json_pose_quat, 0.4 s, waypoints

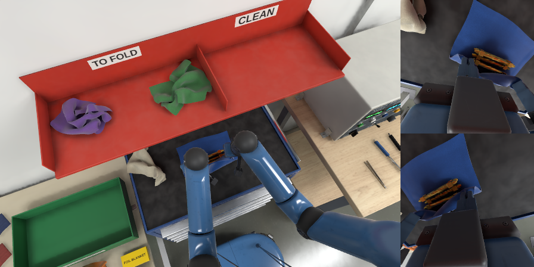R 534 -78 71, 23 0 -97, -24 -97 -6, 4. L 539 89 72, 23 0 -97, 24 -97 6, 4. Base. Camera 238 157 991, 42 -14 -90, -37 -93 -2
{"right": {"position": [0.534, -0.078, 0.071], "rotation": [0.015, -0.985, 0.125, -0.115], "gripper": 0.004}, "left": {"position": [0.539, 0.089, 0.072], "rotation": [0.015, 0.985, 0.125, 0.114], "gripper": 0.004}, "base": [0.000, 0.000, 0.000]}

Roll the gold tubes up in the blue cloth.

{"right": {"position": [0.574, -0.079, 0.058], "rotation": [0.014, -0.981, 0.176, -0.076]}, "left": {"position": [0.578, 0.090, 0.058], "rotation": [0.012, 0.982, 0.176, 0.075]}}
